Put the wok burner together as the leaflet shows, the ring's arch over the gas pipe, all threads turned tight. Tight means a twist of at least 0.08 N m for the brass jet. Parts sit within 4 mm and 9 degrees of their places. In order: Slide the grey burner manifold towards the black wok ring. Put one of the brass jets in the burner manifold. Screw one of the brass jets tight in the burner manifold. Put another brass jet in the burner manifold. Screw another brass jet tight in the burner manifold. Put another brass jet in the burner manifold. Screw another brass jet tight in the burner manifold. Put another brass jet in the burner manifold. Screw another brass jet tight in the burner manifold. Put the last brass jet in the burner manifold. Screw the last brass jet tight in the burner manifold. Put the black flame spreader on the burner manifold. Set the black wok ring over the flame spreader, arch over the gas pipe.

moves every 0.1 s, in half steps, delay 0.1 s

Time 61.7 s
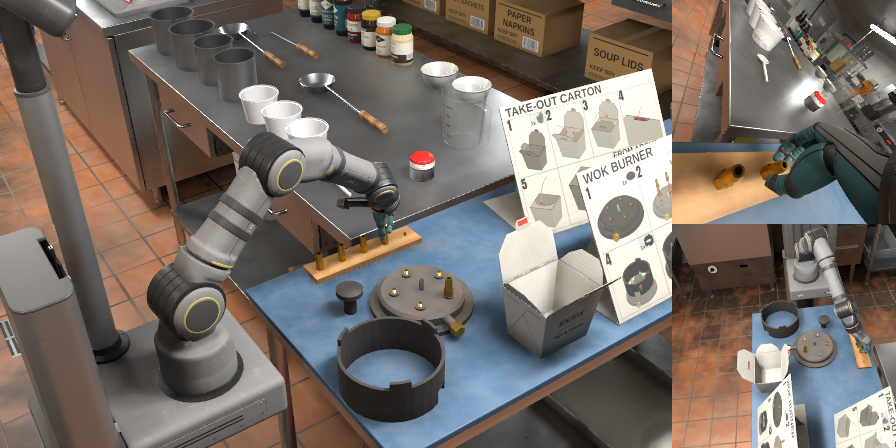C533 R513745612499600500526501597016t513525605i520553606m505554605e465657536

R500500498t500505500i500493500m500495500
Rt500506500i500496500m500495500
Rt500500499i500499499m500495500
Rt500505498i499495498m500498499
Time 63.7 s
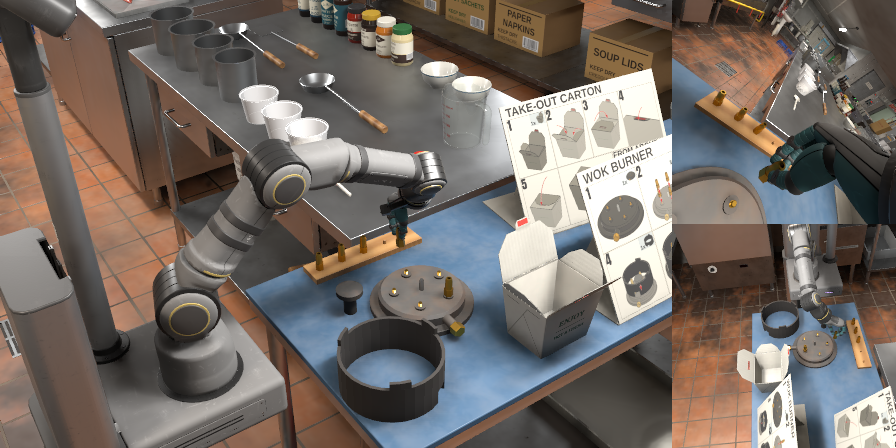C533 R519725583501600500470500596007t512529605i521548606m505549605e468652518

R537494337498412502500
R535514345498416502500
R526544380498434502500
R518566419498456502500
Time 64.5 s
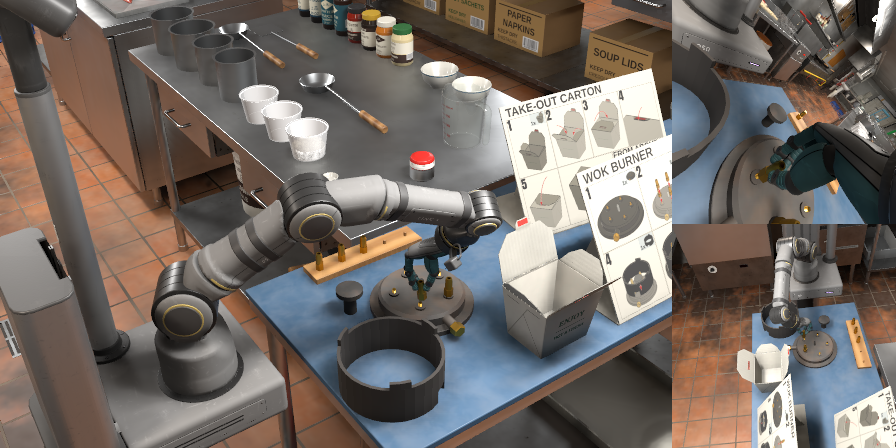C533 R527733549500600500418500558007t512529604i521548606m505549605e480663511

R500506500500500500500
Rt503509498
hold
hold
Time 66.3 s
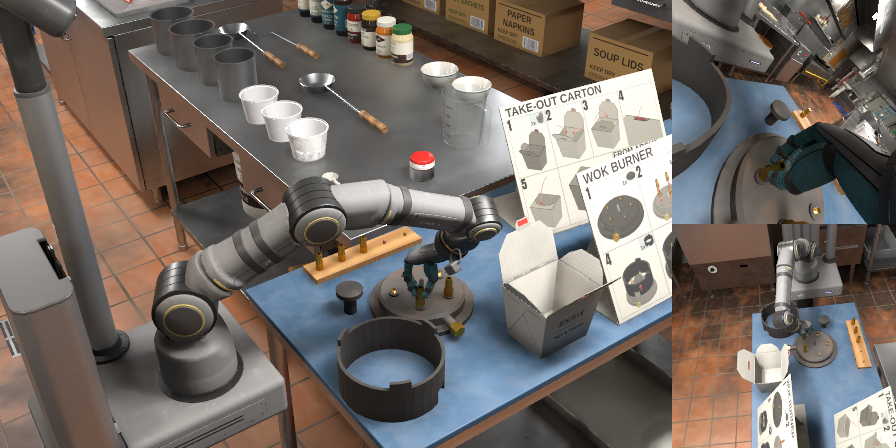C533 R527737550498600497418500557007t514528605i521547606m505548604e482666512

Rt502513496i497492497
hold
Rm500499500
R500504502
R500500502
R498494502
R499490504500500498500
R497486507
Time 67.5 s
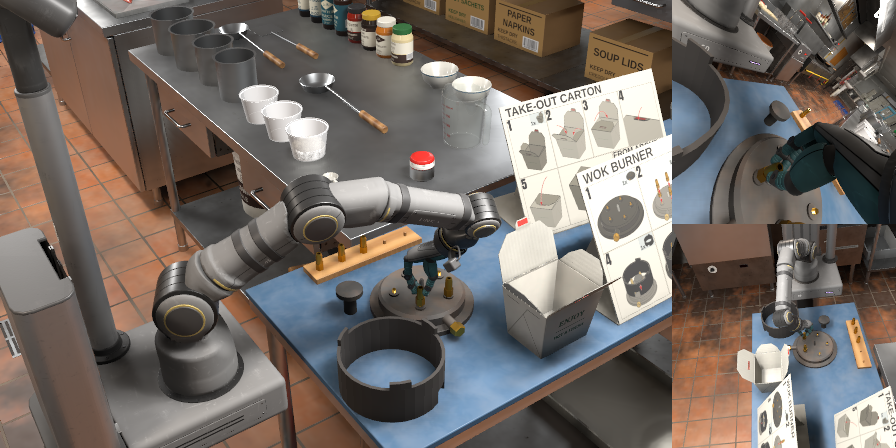C533 R527736550498600496418501558008t514527605i520548606m506547605e481665512

hold
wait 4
R500502498502500500500
R500506498504500499500
R500510498e498498502
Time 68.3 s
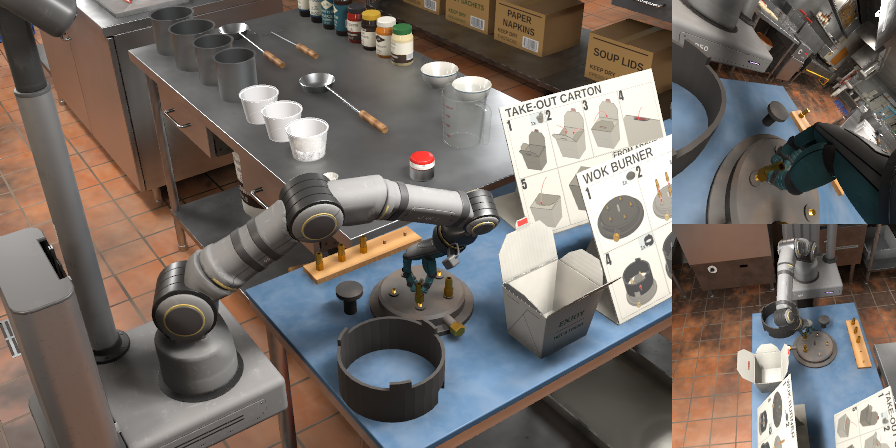C533 R526735551499600496418502557007t513528605i520548606m506548605e481664513

R500512498504500499500
R502514498
R502516500
hold
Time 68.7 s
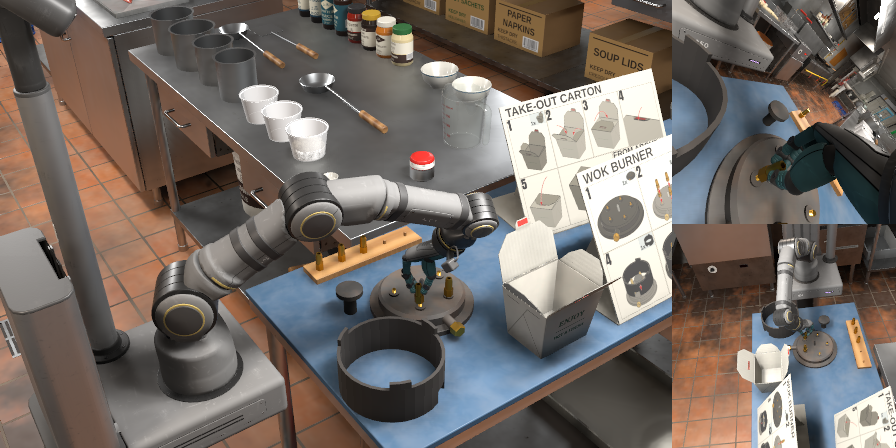C533 R526736550499600498418501557007t513529604i520548606m506548605e481664513

hold
hold
hold
R501504496
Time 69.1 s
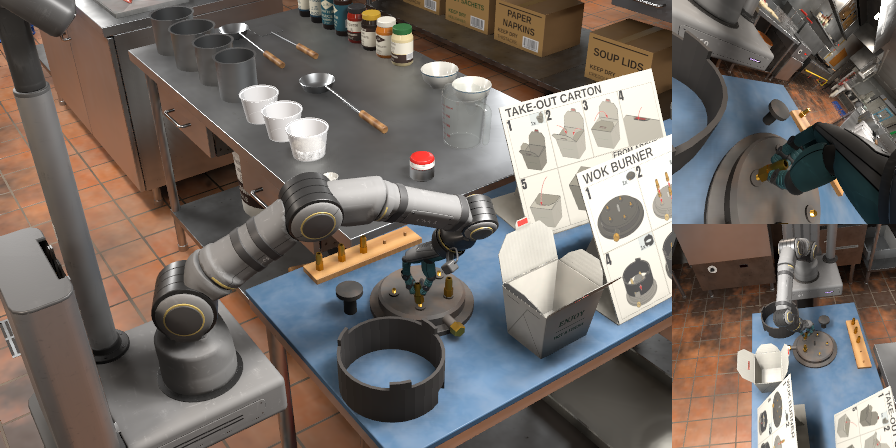C533 R526736551500600499418500557007t513530604i520549606m506549605e481664513

R503498495502500502500t501511497m500496499
R506492491511500506500
R508488488519500510500
R508490488519500510500
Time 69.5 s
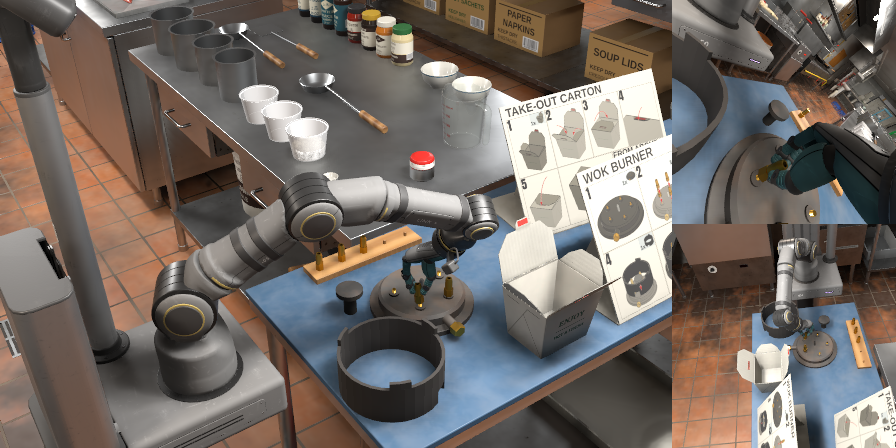C533 R526736550499600500418499557007t513529605i520549606m506549605e481664512

Rt502510497m500498499
Rt502509497i499492497
hold
hold
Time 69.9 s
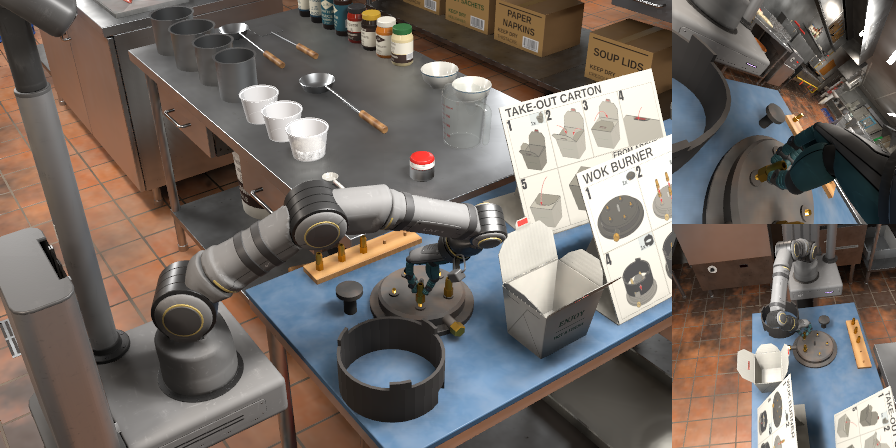C533 R527735549494600508418491557007t513529605i520548606m506549605e482666510

hold
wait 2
R500502502502500498500
R498506502
R498510502
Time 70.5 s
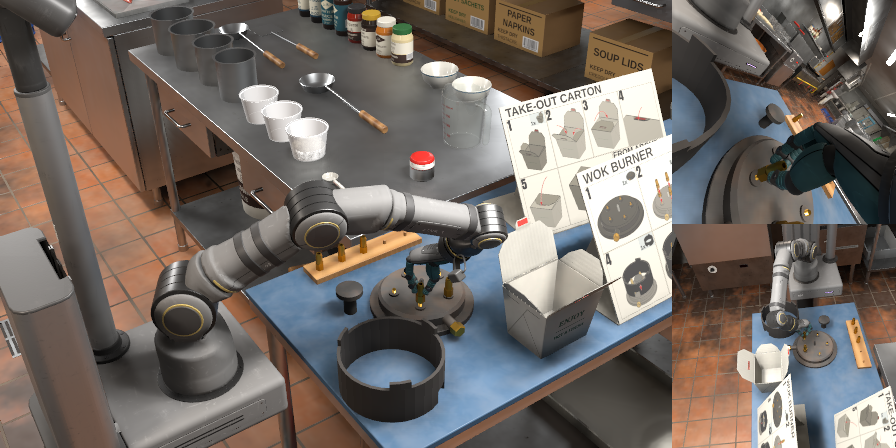C533 R527735549494600508418491557007t513529605i521548606m506549605e482666510

R498512502502500498500
R500512502
R500510500
R500508500
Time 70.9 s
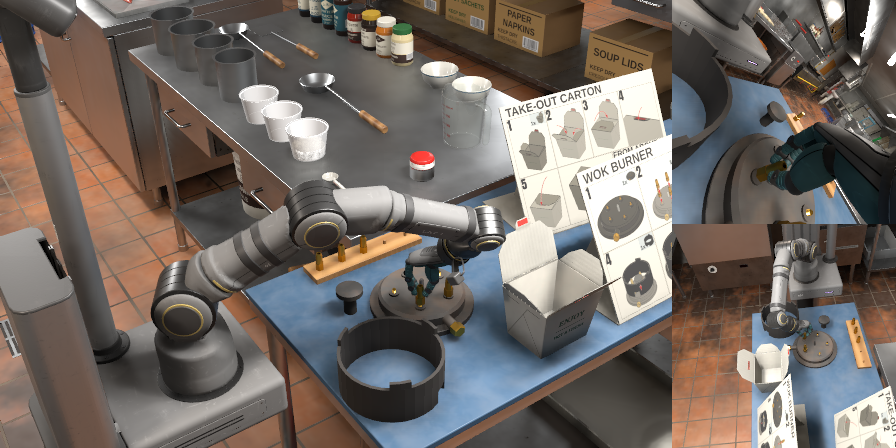C533 R527736550496600509418492557007t513529605i521548606m506549605e482666510

hold
Rt503511497
Rt503513496i497492497
Rm499498499
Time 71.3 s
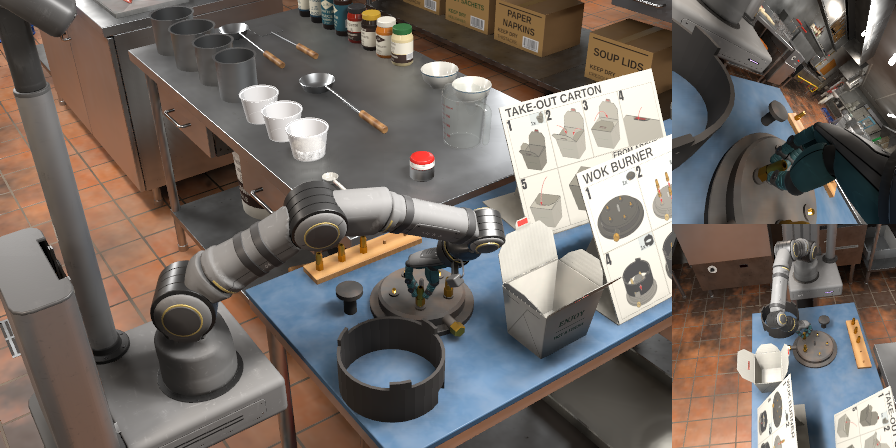C533 R527737549496600509418492557007t513528605i521548606m506548605e482666510

hold
R501502504498504500500i498491497
R499502504495530497500m500498499
R499502504491562494500
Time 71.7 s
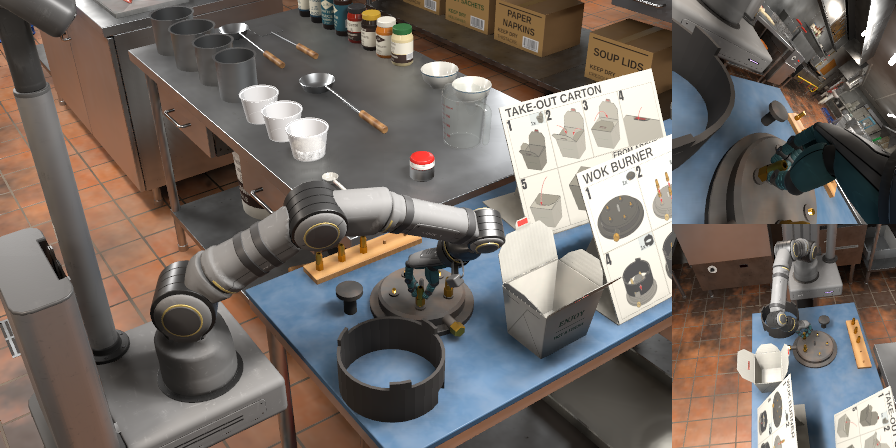C533 R527737549496600509418492557007t513529605i520548606m505548605e482666510

R499502504486602491500
R499504504480632492500
R501504504476652495500
R503504503473662500500
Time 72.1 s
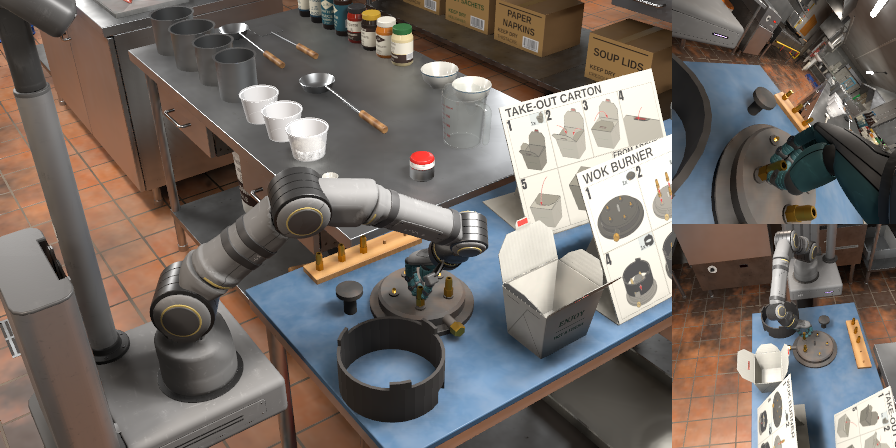C533 R527737550501600504440498580007t514528605i521548606m505547604e475657507

R505504503475666505500t502513496m500500501
R504504501479666508500
R504502499486662509500
R503502497491656506500
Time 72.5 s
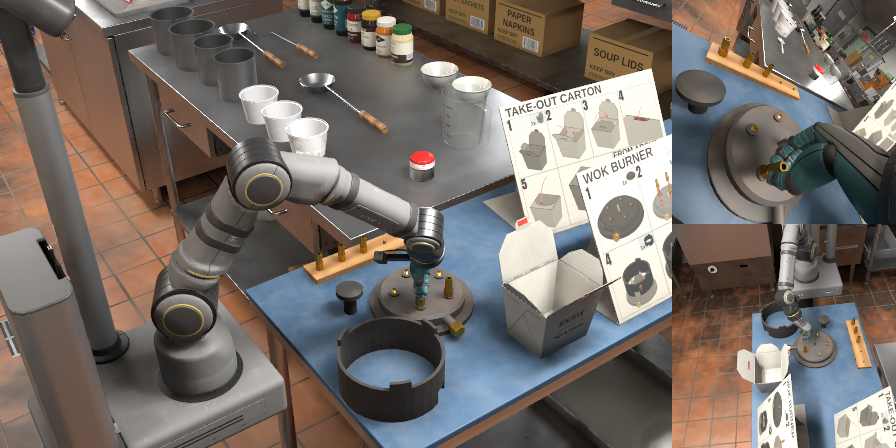C533 R527737549496599488529513595007t512528605i521547606m505548605e461646510

R503502497493650506500
R503502497497646505500m500498499
R501502496497646507500
R501502496499652506500e462520600
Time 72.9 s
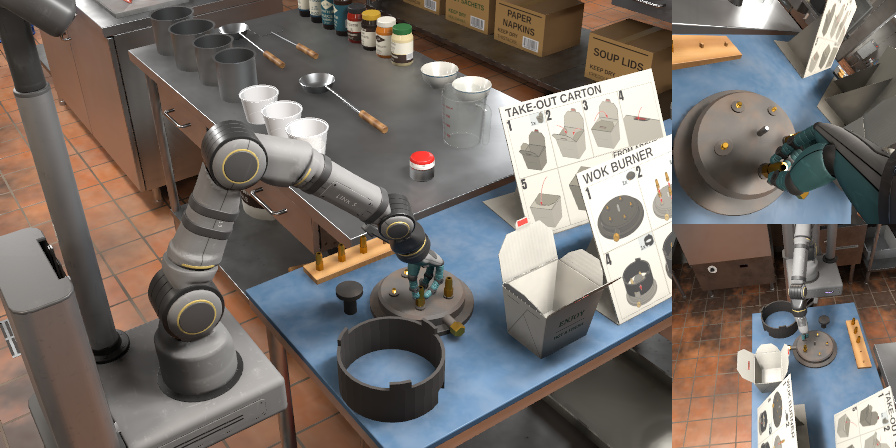C533 R527737549483598491587520545007t512528605i521548606m505548605e452642519

R501502496500660508500
R499502496500664508500
R499502496501666506500
R497502497503666505500
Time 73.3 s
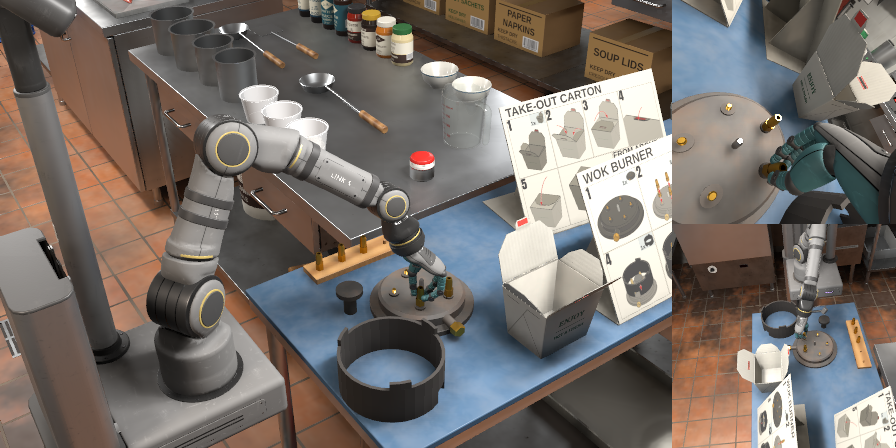C533 R527737549477597506595524479007t512528605i521548606m505549605e447646533

R495502497505666505500t505514496
R496502499507666505500
R496502501507666505500
R494502501509666502500
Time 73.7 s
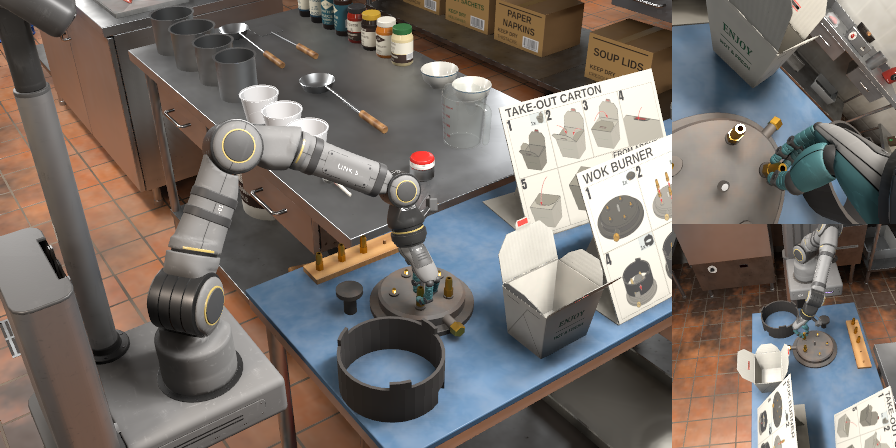C533 R527737549490596527535528411008t512528605i521548606m505549605e449654545

R497502503508658500500
R497502503508640498500
R499502504506610499500t502508497i498495498m500498499
R501504504504572499500t500501500i500499500m500499500
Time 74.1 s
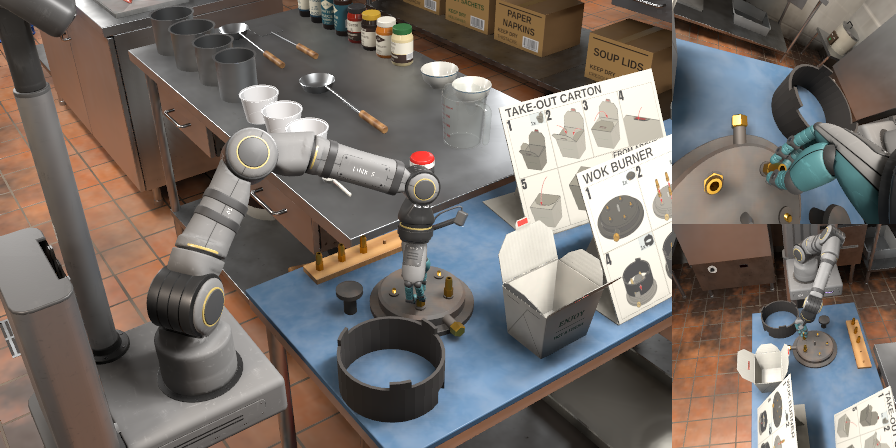C533 R526737549515595529458532415009t513528605i521548606m505549605e454661549

R500504502504540499500t499499500i500501500m500501500
Rt499498500i500502500m500501500
R502502502t500498500i500502500m500502500
R502502502t500498500i500503500m500504501
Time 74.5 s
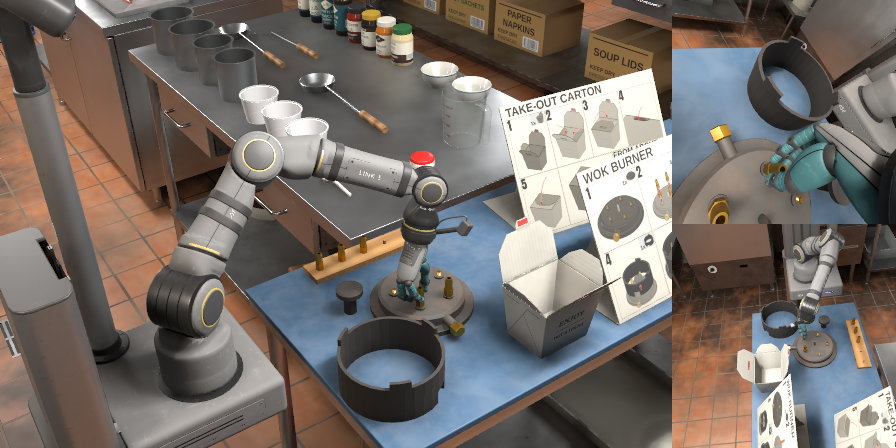C533 R526737549524594524434534433011t513526605i521549606m505550605e456662549

Rt500494499i500510499m500510500
Rt500495500i500511499m500511501
Rt500497499i499509499m501512501
R500502500500496500500i499502500
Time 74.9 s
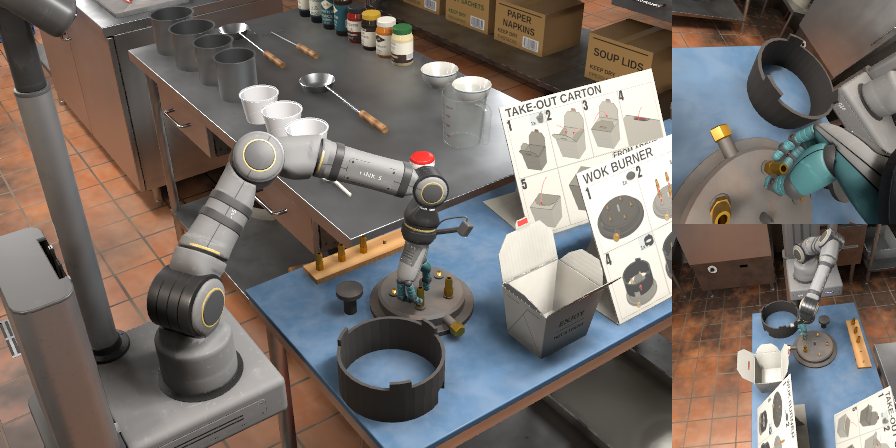C533 R527738549524594524434534434022t513521605i521557605m505555604e456662549

R502502500500474500500i499498500m501499500
R503502497500444498500m500496500
R505502497500404498500m500495500
R507500496500372498500
